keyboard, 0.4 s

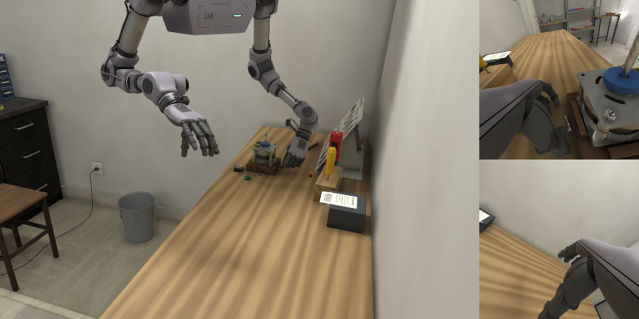R -99 371 865, 18 93 -31, 73 -34 -60, 96, tips 15 -12 123, 26 105 124, 5 106 125, -16 106 122, -40 102 103. L 202 633 1348, -42 90 11, 13 -6 99, 22, tips 15 -21 108, 23 -73 110, 5 -44 74, -11 -40 66, -27 -38 59. Base. Camera 658, 1 41 91, 100 -3 0

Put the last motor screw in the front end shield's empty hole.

L> a8 f18 w3 q2 x1 thumb 0 2 0 index 0 -2 1 middle 0 0 1
